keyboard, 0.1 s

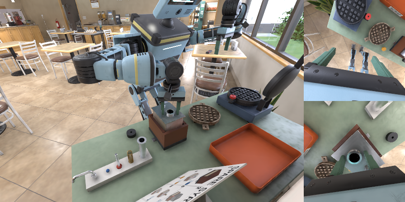R 72 387 504, 0 100 0, -100 0 5, 56. L 403 197 838, 1 100 0, -75 1 -66, 110. Base. Camera 555, -2 54 84, 100 3 0

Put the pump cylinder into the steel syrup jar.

R> r6
